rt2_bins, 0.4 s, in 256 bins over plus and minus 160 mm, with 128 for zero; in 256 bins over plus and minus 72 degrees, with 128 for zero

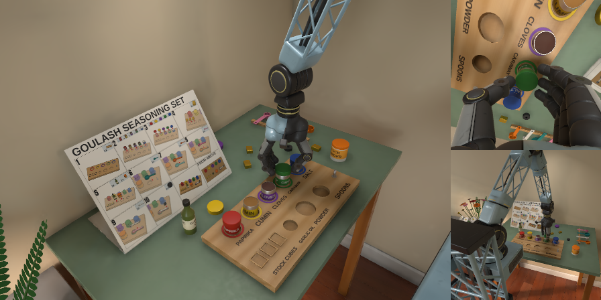R 606 -116 89, 0 0 -100, 88 47 0, 45, tips 0 -33 176, 30 31 178, 0 35 178, -30 31 178. Camera 166 518 686, 60 -55 -58, -70 -72 -5

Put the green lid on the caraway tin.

0 128 128 121 128 128 128 205 128 128 128 128 128 128 128 128 128 128 128 128
